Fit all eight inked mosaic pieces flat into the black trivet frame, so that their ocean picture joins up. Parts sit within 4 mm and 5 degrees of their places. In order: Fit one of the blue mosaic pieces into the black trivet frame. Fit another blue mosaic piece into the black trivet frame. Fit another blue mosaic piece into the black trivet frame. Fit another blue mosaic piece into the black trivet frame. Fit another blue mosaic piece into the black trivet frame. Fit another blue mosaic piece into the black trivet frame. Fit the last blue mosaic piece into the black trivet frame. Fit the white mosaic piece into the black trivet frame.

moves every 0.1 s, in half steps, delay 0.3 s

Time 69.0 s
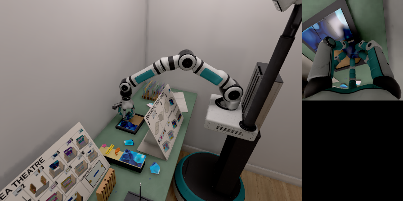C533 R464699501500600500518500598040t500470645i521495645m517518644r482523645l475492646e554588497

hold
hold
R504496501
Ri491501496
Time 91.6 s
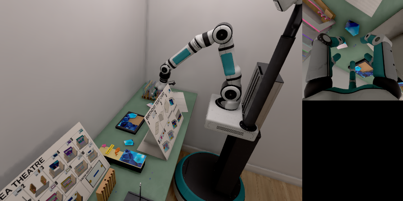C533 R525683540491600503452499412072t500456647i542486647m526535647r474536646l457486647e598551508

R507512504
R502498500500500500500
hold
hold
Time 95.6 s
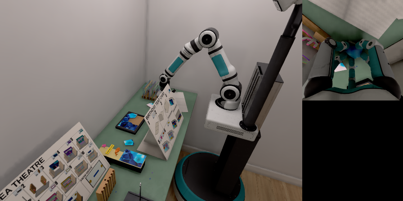C533 R530703545500600500453500412042t500473645i524492646m518524646r480522645l476494645e586560517

R506480501
R506474501
R505472503
R503476503
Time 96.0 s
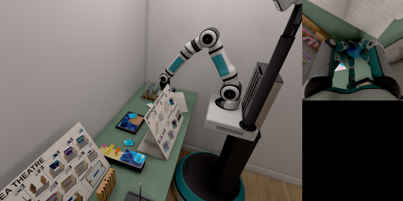C533 R530702545500600500453500412041t500473645i525492646m518524645r480521645l477494645e587559516

R504484501
hold
hold
hold
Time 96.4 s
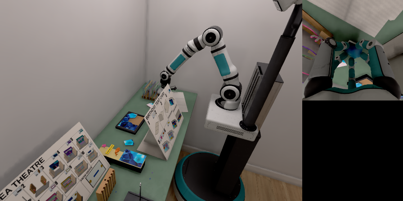C533 R531697545500600500453500412041t500473645i525492646m518524645r480521645l477494645e590556515

hold
hold
R502500500
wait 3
R506460501502504502500
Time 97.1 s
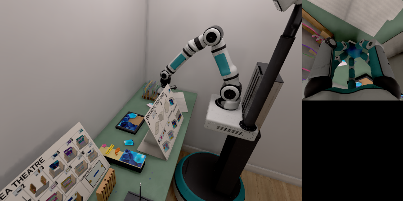C533 R531696545500600500453500412041t500473645i525492646m518524645r480521645l477494645e590556515

R510420502501512504500
R514392503502530509500
R514382503505550513500
R507374504505564517500
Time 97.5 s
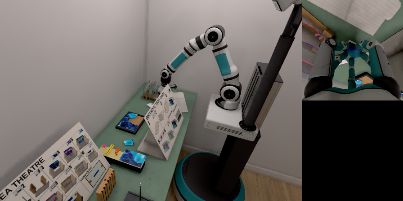C533 R532691545499600501451500413041t500473645i525492646m518524645r480521645l477494645e593555514

R499376506502572521500
R478390508497578524500
R456410507495580525500
R430444504491580525500
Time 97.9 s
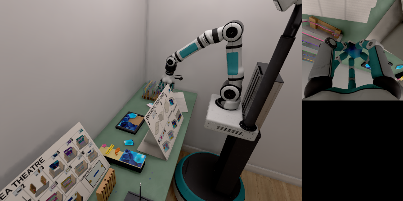C533 R533665546488599506421495438041t500473645i525492646m518524645r480521645l477494645e612546504

R415476496486578526500
R413494477480578524500
R419498456475578521500
R429498440472578517500
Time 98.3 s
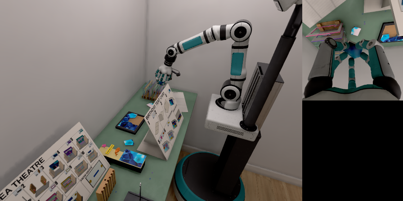C533 R521649547476596512403476493041t500473645i525492646m518524645r480521645l477494645e620544499

R437498431468578516500
R444498429468578514500
R448498426467578511500
R449500422466578507500
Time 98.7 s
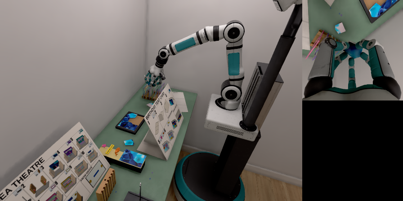C533 R504649537470595511420468552041t500473645i525492646m518524645r480521645l477494645e611546500

R450504418467578503500
R450512418468578497500
R450526418469578491500
R453548425472578486500
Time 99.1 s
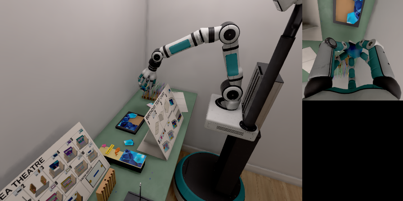C533 R492649520469595507466482592041t500473645i525492646m518524645r480521645l477494645e604548499

R455570431477578481500
R466592446482574478500
R477608462486568479500
R488616481492556480500
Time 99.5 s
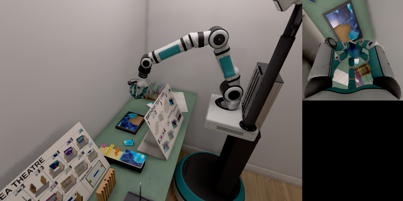C533 R481658503480598502523502597041t500473645i525492646m518524645r480521645l477494645e590554496

R495616493497542483500
R500600498500522490500
R502576500
R504540501
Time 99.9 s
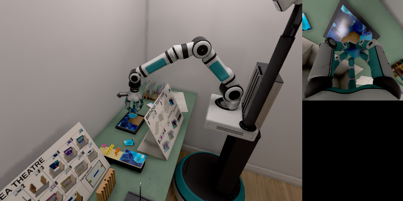C533 R476682495497600500564502576041t500473645i525492646m518524645r480521645l477494645e570568494

R503510503500500502500
hold
hold
R502498500
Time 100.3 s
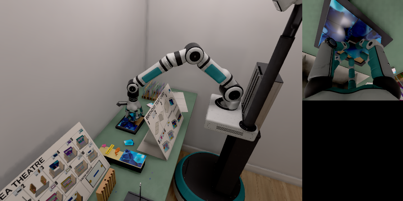C533 R477696495500600500569499572041t500473645i525492646m518524645r480521645l477494645e562576494

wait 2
R502502500
R502508500
R502510502
R503510503
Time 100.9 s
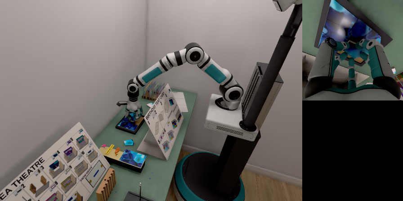C533 R476696495500600500569500572041t500473645i525492646m518524645r480521645l477494645e562576494

R504508501
R502506500
R496504501
R491500504
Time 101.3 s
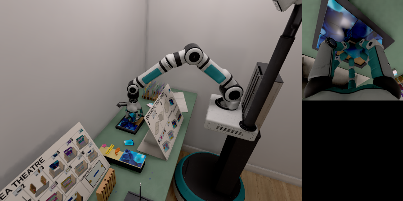C533 R477698495500600500569500572041t500473645i525492646m518524645r480521645l477494645e561577494

R491498504
R493496503
R496498501
hold
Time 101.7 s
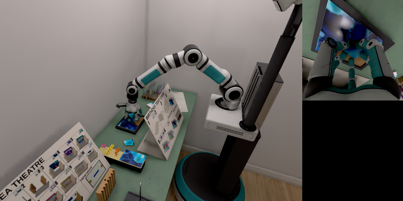C533 R475699496500600500569500572041t500473645i525492646m518524645r480521645l477494645e560579494

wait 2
Rt500501499i492503496m495494497r506497497l506501497
Rt500493501i503499499m501502499r501505500l495497500
Rt500485502i514495501m507510501r495513502l483493502
Rt500482502i518494501m509513501r493516502l479492502
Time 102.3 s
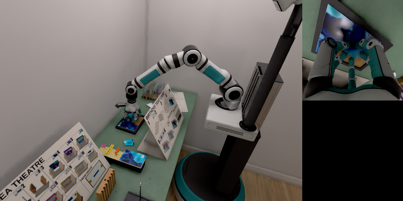C533 R474699496500600500569500572041t500473645i525492646m518524645r480521645l477494645e559580495

Rt500488501r493512501
hold
Ri505499500
hold
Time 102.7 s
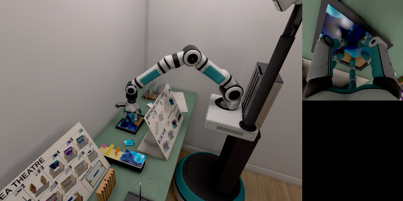C533 R474699496500600500569500572062t500460646i535488646m523531646r477531646l465489646e559580495

hold
R503496503
R503492503
R502488500
R501472494499490506500i499500500
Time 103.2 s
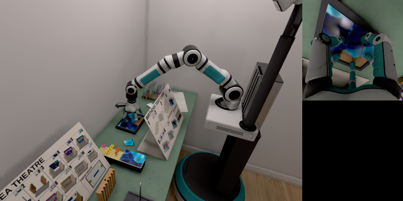C533 R474699496500600500569500572075t500455647i544486646m527537646r473537646l456486647e559580495

R503446486499476514500
R503436474503456523500
R501446455507438532500
R500464443511428535500
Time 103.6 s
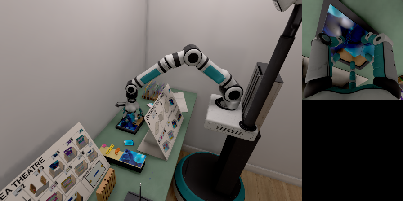C533 R474697495498600500567501574075t500454647i544486646m527537646r473537646l456486647e561578494

R500478443514424532500
R500486443517422526500
R497492444521420519500
R497494444524420513500
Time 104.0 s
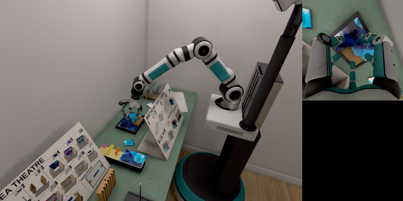C533 R473686486477597500530507595075t500454647i543486646m527537646r473537646l456486647e571566491

R497498444525420507500
R497498444526420503500
R498502442525420497500
R500508443525420489500
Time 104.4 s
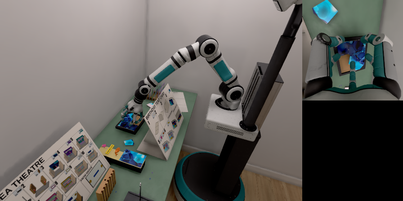C533 R472684474464593496471493595075t500454647i543486646m527537646r473537646l456486647e575564487

R498512442525422481500
R500520441522424472500
R503532439519426467500
R507544446515440468500
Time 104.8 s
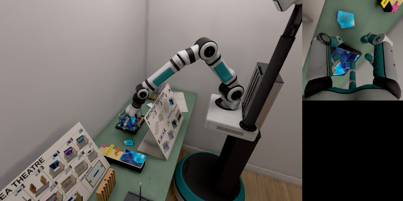C533 R471685461469595494422479560075t500454647i543486646m527537646r473537646l456486647e572567482

R512554462509462477500
R513544478505482487500
R508520491
hold
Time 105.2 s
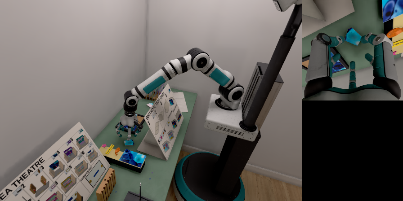C533 R472692449494600498401494509075t500454647i543486646m527537646r473537646l456486647e562580474

hold
hold
hold
hold
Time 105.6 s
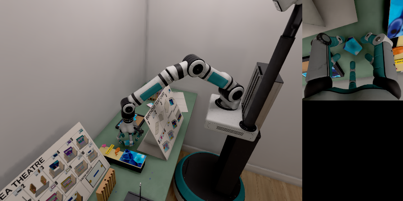C533 R473698446500600500400500501075t500454647i543486646m527537646r473537646l456486647e559585472

hold
R503506503t500503500i497501500m498498500r502497500l503501500
R503514503500502500500t500505500i496501500m497497500r503496500l505502500
R502520502t500505500i496501500m497497500
R502518502t500505500i496501500m498496500r503496500l505502500
R502512500t500505500i496501500m498496500r502496500l505501500
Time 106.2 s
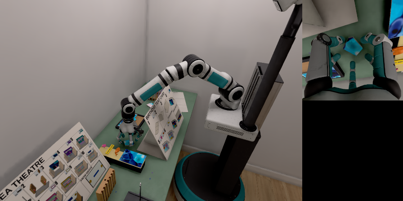C533 R474700446500600500400500502073t500456647i542486646m526536646r474536646l458486647e559585472

R502506500t500505500i496502500m498496500r502496500l505501500
Rt500505500i496502500m497497500r503496500l505501500
Rt500505500i496501500m497497500r503497500l505502500
Rt500505500i496501500m497497500r503497500l505502500
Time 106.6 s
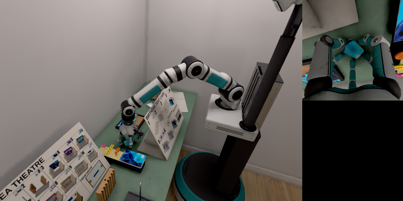C533 R473703446500600500400500502061t500463647i537488646m523532646r477531646l464488647e557587471

Rt500499500i496501500m501500500r503497500l505502500
Rt500499500i496501500r502496500l505502500
Ri496501500r502496500l500500499
Ri496501500r502496500l499500500
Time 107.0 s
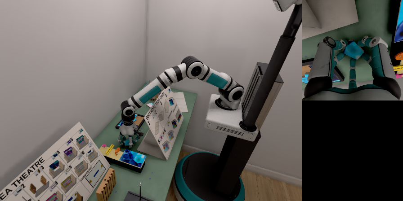C533 R473704446500600500400500502053t500467647i533489646m521530647r480527646l469490647e557588471

Ri501500500r503497500
Rt500502499i498501499m499499499r501499499l502500499
Rt500506498i494502497m496495498r504495497l507502497
Rt500507498i492503497m495494498r505494497l509502497
hold
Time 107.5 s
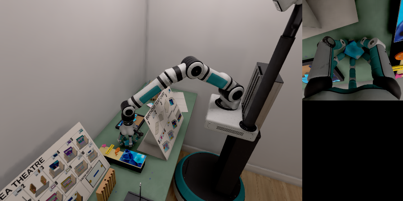C533 R473704446500600500400500502051t500466647i530490647m522530646r483523647l470491647e557588471

Rt500503499
Rt500502499i493502498m497496499l506502498
Rt500503499i492503497m496495498r505495497l507502497
Rt500504498i491503496m495494497r506494496l509502496
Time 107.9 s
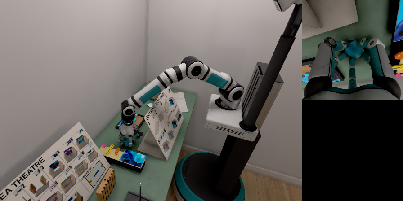C533 R473703446500600500400500502043t500472645i527491645m520527645r484521646l474492646e557588471

Ri490503496m495493497r506493496l509502496
hold
hold
R504500501
Rr507494496
hold
R504498501
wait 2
R502496502
R501490504
R499486506
R497478505
R496472507
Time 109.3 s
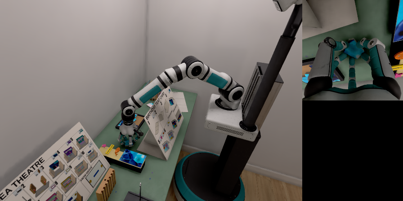C533 R473703446500600500400500502042t500471645i527491646m519526645r483519645l475494645e557587471

R496470507
R497474505
R499484504
hold
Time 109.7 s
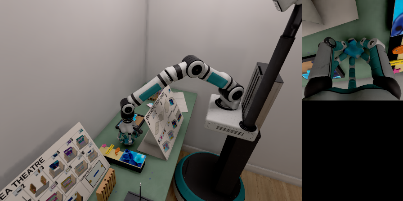C533 R472699447500600500400500502042t500471645i527491646m519526645r483519645l475494645e558586472

hold
hold
R499472514496516509500
R498448528492534519500
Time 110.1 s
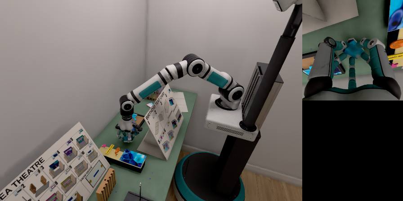C533 R472696448500600500400500502042t500471645i527491646m519526645r483519645l475494645e558585473

R503444542488552528500
R512460548483566531500
R518472551479574530500
R520480551477576524500
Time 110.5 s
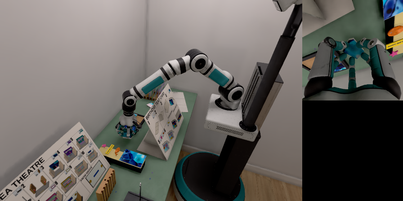C533 R471690452491600497402491519042t500471645i528491646m519526645r484519645l475494645e562579475

R520488549474576515500
R520492549474576509500
R521494547475576501500
R521496547476578497500
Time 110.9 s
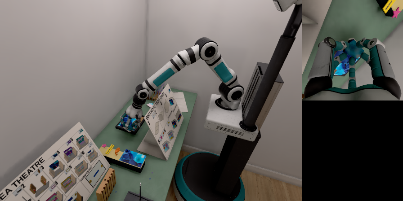C533 R473684462468595493430481569041t500471645i528491646m519526645r484519645l475494645e573566482

R523498548475578491500
R523500548477578485500
R520504549482576478500
R518510551486576470500
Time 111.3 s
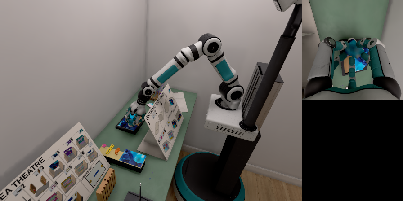C533 R477684472465593496480497598041t500471645i528491646m519526645r484519645l475494645e578561486

R518518551489574465500
R520528549493568464500
R514540538498550471500
R510546522500528482500
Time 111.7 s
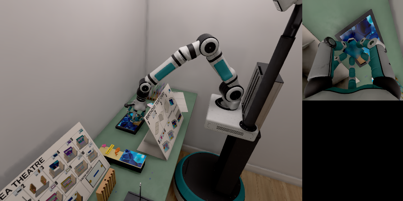C533 R481686483481598499537508592041t500471645i528491646m519526645r484519645l475494645e576562489

R506532509500512492500
hold
hold
hold
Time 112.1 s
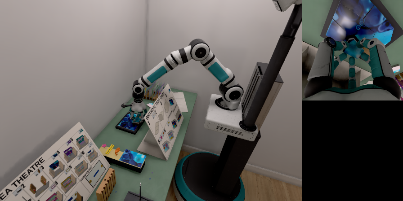C533 R485695490500600500565500576041t500471645i528491646m519526645r484519645l475494645e567570492

hold
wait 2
R503504503
R503508503500502500500
R503512503
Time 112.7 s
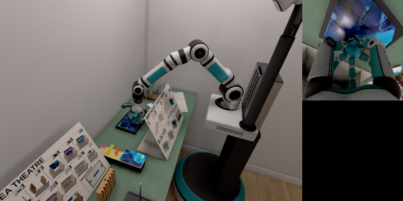C533 R485695490500600500566500575041t500471645i528491646m519526645r484519645l475494645e566571492

R502510500
R496506499
R491500496
hold
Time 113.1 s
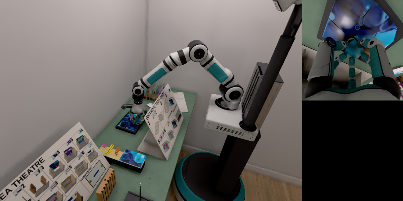C533 R485698490500600500566500575041t500471645i528491646m519526645r484519645l475494645e566572492

R498498500
R502500500
R502502500
R504502501
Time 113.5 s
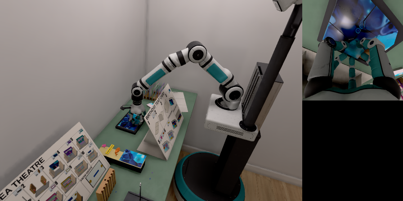C533 R483699490500600500566500575041t500471645i528491646m519526645r484519645l475494645e564573492

R505500503
hold
hold
hold
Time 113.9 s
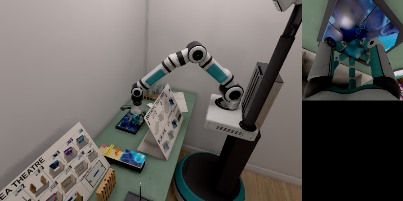C533 R483699490500600500566500575041t500471645i528491646m519526645r484519645l475494645e564574492

Rt500503499i492503497m496495498r505497498l505499498
Rt500496500i500500499m500501500r499505500l497496500
Rt500488501i510497500m505507501r493514501l487493501
Rt500486502i514496501m507509502r490517502l483492502
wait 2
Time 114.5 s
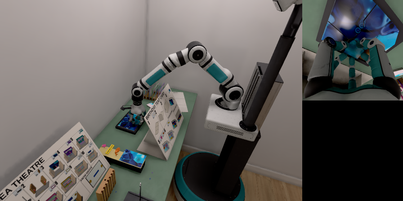C533 R483699490500600500566500575042t500471645i528490646m519526645r484519645l475494645e564574492

Rt500498500i504499500m501502500
Rl499500500
hold
hold
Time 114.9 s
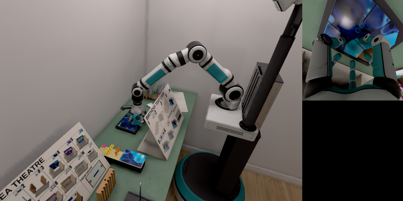C533 R483699490500600500566500575070t500457647i540487647m525534647r475535647l459486646e564574492

R502494500
R502488500
R505470507499496506500i499500500
R511444517499488514500
R522432541504476528500
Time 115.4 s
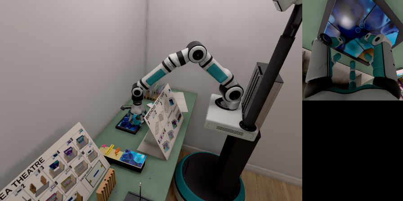C533 R483699490500600500566500575072t500456647i542486646m525535647r474536647l458486646e564573492

R538442573512460541500
R547460596518444541500
R549478606525436526500
R545494606525434505500
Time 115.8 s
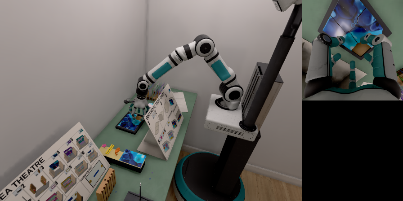C533 R486688496485599501555508583072t500456647i541486646m525535647r474536647l458486646e573565494

R542502601521438486500
R538510598516442473500
R537526598506446460500
R534542589499454457500
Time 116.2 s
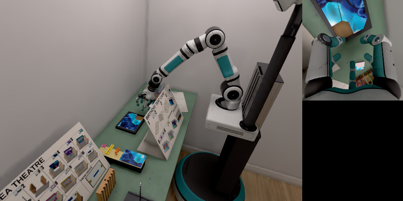C533 R495684519470595505511498599072t500456647i541486646m525535647r474536647l458486646e587555501

R522554558496472469500
R513552527497488483500
R507528508500496492500
hold
